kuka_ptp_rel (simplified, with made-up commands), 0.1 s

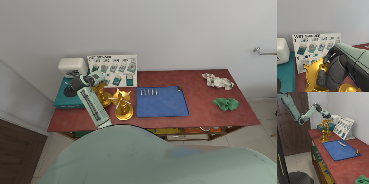R joints -12 19 103 -28 -87 73, 708 46 263, 37 21 -90, 49 -87 0, 14, tips 23 32 129, 24 78 131, 8 54 76, -13 51 68. Torso joints 752. Base. Head -23 57. Camera 95 -28 939, 50 -22 -84, -40 -92 0

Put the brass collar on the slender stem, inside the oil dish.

PTP_REL {A1 -0.03, A2 -0.18, A3 -0.34, A4 -0.03, A5 0.45, A6 0.26}
GRIP(0.0)
